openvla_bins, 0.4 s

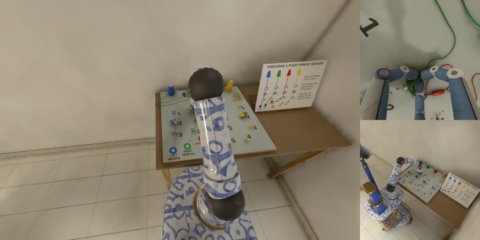R 103 -75 886, -4 43 90, 78 -55 30, 9, tips 0 -13 132, 10 5 131, -12 6 132. Base. Head -7 51. Camera 1430, 0 -62 -78

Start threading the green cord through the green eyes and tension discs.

128 129 129 128 128 128 0 128 128 128 128 128 128 128 128 128 128 128 128 128 128
